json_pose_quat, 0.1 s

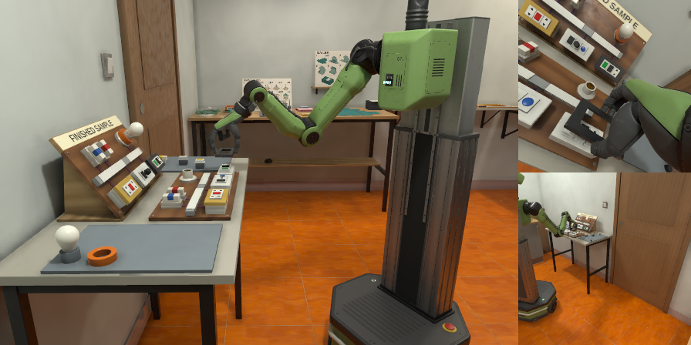R 569 -326 908, -1 -2 -100, 83 -56 1, 52, tips 14 12 124, 23 80 125, 6 80 125, -10 43 56. Base. Camera 1114 827 1200, -49 -83 -28, -86 51 -1
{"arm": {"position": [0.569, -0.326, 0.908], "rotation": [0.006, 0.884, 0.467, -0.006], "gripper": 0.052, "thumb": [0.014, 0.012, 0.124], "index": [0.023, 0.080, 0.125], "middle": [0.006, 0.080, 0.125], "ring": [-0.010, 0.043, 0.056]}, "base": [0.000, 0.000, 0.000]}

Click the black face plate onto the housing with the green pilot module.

{"arm": {"position": [0.575, -0.316, 0.889], "rotation": [0.009, 0.871, 0.491, -0.006], "gripper": 0.038, "thumb": [0.016, 0.037, 0.120], "index": [0.022, 0.068, 0.124], "middle": [0.007, 0.068, 0.123]}}
